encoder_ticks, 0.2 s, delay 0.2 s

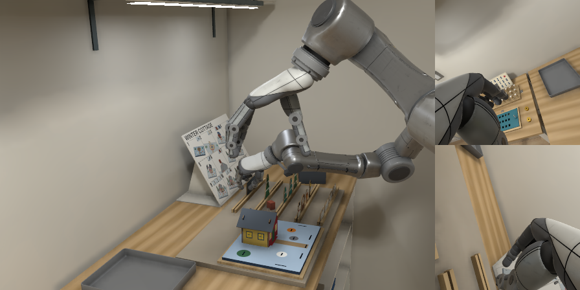R joints 15 27 -12 92 -2 -58 3, 685 -430 911, 21 -46 -86, 97 20 13, 5, tips 16 35 134, 17 66 135, 7 47 80, -11 43 71. L joints 56 66 -35 133 61 -96 68, 589 251 1248, 0 0 -100, -100 0 0, 104, tips 9 10 133, 25 -112 135, 6 -113 135, -11 -113 131. Torso joints 850. Base. Camera 574 996 1465, 14 -95 -27, -99 -13 -3
2223,2350,1909,3099,2021,1383,2081,5,16,35,134,17,66,135,7,47,80,-11,43,71,2690,2803,1651,3558,2746,951,2823,104,9,10,133,25,-112,135,6,-113,135,-11,-113,131,850,0,0,2048

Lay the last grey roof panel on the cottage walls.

2295,2305,1893,2927,1808,1320,2177,5,17,35,134,17,66,135,7,47,80,-11,43,71,2690,2803,1651,3559,2746,951,2823,104,9,10,133,25,-112,135,6,-113,135,-11,-113,131,850,0,0,2048
